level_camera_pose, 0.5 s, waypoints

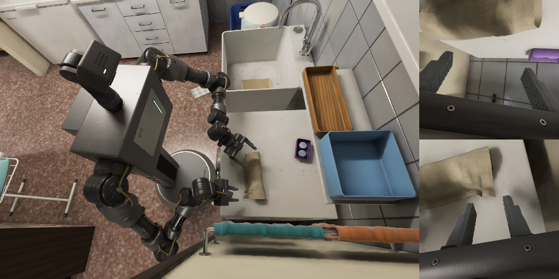R 7 946 124, 65 76 -1, -2 0 -100, 38. L 81 933 304, 69 59 -42, 57 -8 82, 95. Base. Camera 1042, -11 91 40, 99 12 0
R502737281565576499498500400038 L520733326569559458557492582095 B500500500

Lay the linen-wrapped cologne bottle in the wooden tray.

R502736281 L528735305546559434589476539095
